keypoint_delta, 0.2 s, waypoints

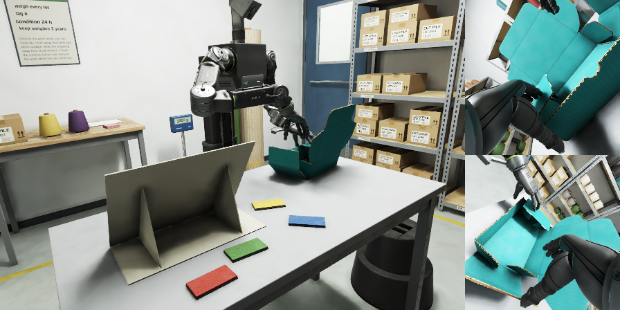R 241 300 1201, -1 98 -21, 83 12 55, 81, tips 13 -10 103, 17 89 104, 3 82 105, -11 86 103, -24 86 87. L 341 403 1432, 40 90 -16, -59 39 70, 81, tips 13 11 103, 18 -87 105, 4 -89 105, -10 -91 102, -24 -88 86. Base. Camera 1281, -2 29 96, 100 5 0

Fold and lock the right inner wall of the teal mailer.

R500500500516503511485498490t501500500i496500500m501457465r501450468l505452487 L501503500504496497493506509t500500501i500511502m500500501r500500500l501500500 B500500500
